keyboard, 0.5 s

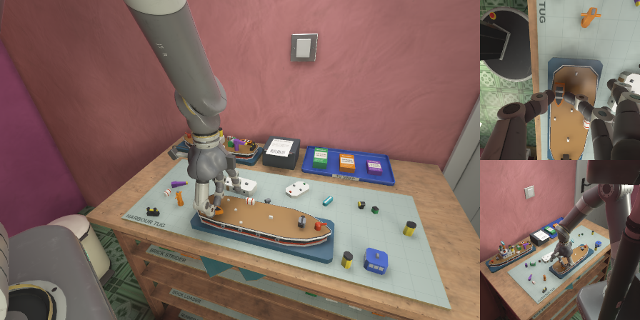R -90 422 465, -2 100 -4, 34 4 94, 15, tips 0 -22 176, 30 95 176, 0 16 178, -30 95 177. Base. Camera 505, -3 53 85, 100 5 0

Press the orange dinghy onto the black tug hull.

> f10 w2 x15
